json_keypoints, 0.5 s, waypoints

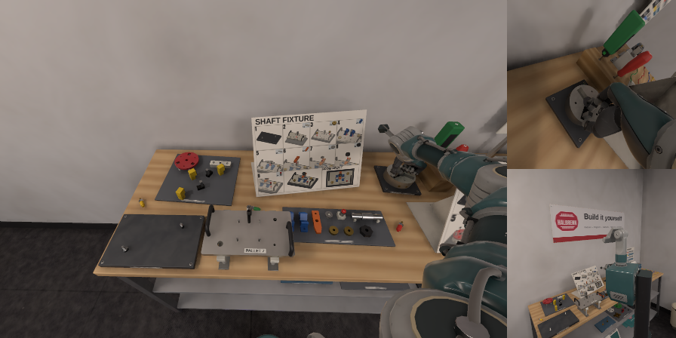R 437 -737 71, 0 0 -100, -3 -100 0, 11, tips 15 29 125, 15 65 126, 6 45 72, -10 40 63, -22 39 58. Base. Head -20 47. Camera 128 -35 666, 64 -23 -73, -34 -94 0
{"arm": {"points": [436.7, -737.1, 190.6, 437.5, -722.2, 70.6, 436.7, -752.8, 70.7], "thumb": [14.8, 29.0, 124.7], "index": [14.9, 64.6, 125.9], "middle": [6.5, 44.7, 71.5], "ring": [-9.6, 40.3, 63.0], "little": [-21.6, 39.1, 58.3]}, "base": [0.0, 0.0, 0.000], "head": [-0.349, 0.820]}

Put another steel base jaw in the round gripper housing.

{"arm": {"points": [436.4, -736.6, 240.7, 437.3, -721.7, 120.7, 436.4, -752.4, 120.8], "thumb": [14.9, 28.4, 124.7], "index": [14.7, 64.4, 125.9], "middle": [6.5, 44.3, 74.1], "ring": [-9.6, 40.3, 65.0], "little": [-21.4, 38.9, 59.6]}}
